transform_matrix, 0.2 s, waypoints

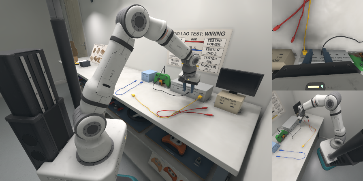R 535 380 90, 18 28 -94, -84 54 0, 35. Base. Camera 299 -367 434, -12 89 -43, 99 12 -2
matrix: -0.516 -0.838 0.176 0.535 -0.791 0.545 0.279 0.380 -0.329 0.004 -0.944 0.090; gripper: 0.035
base: 0.000 0.000 0.000

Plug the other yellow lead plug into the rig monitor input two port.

matrix: -0.387 -0.915 0.114 0.471 -0.865 0.403 0.298 0.389 -0.319 0.017 -0.948 0.087; gripper: 0.038
